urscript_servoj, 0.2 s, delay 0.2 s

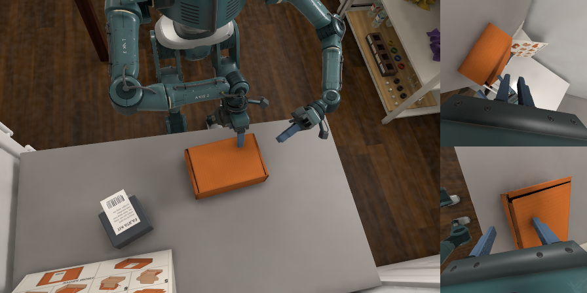R joints 80 14 -95 105 59 -84 3, 430 19 89, 33 3 -94, 95 1 33, 78. L joints 21 48 -32 96 129 -43 29, 496 147 134, 37 -92 -15, 36 -1 93, 17. Torso joints 416. Base. Camera 814 -226 1035, -35 18 -92, 27 96 8
servoj([1.3939, 0.2453, -1.6646, 1.8252, 1.0345, -1.4713, 0.0479]) # right
rq_move(75) # right
servoj([0.3655, 0.8455, -0.5590, 1.6833, 2.2432, -0.7544, 0.5044]) # left
rq_move(216) # left
set_torso([0.416])
set_base([0.000, 0.000, 0.0000])

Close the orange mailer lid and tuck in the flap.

servoj([1.3618, 0.2409, -1.6603, 1.7671, 1.0858, -1.4477, -0.0057]) # right
servoj([0.3664, 0.8433, -0.5595, 1.6810, 2.2427, -0.7546, 0.5035]) # left
set_base([0.000, 0.000, 0.0001])
